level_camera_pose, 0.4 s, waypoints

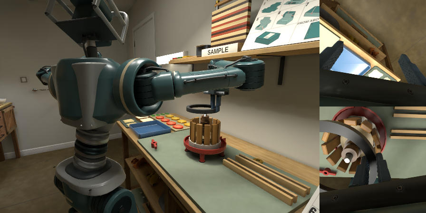R 272 185 816, 0 100 0, 66 0 -75, 16. L -380 108 1062, 0 100 0, -82 0 57, 110. Base. Camera 461, 0 20 98, 100 2 0
R568546454500600500566500425016 L405527515500600500418500557110 B500500500

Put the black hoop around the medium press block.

R571556450500600500565500424000 B500500501
